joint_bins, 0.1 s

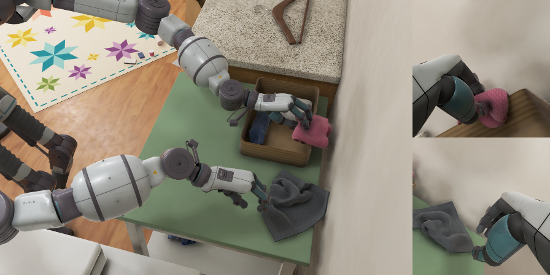R joints 95 44 -70 86 23 -46 59, 983 -252 113, 44 0 -90, 90 1 44, 30, tips 21 33 153, 30 83 155, 6 83 155. L joints 99 23 -86 63 -26 -40 105, 1097 83 103, 77 -2 -64, -63 2 -77, 6, tips 22 -45 152, 30 -70 155, 6 -71 154. Torso joints 408. Camera 1004 -855 1079, -16 63 -76, 97 23 -1

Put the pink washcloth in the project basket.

128 128 128 128 128 128 128 65 128 128 128 128 128 128 128 128 128 128 130 127 132 134 126 124 0 128 128 128 128 128 128 128 128 128 128
